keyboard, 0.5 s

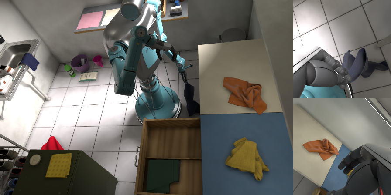R -101 880 880, 0 100 -1, 98 0 -19, 51, tips 15 14 125, 21 79 125, 4 80 125. L -30 1670 1325, 17 76 -63, 23 -65 -73, 0, tips 13 -51 123, 23 -51 125, 4 -48 125. Base. Camera 2121, -19 79 58, 97 24 0

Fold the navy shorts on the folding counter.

R> x1 L> thumb 0 1 1 B -3 -2 2.6
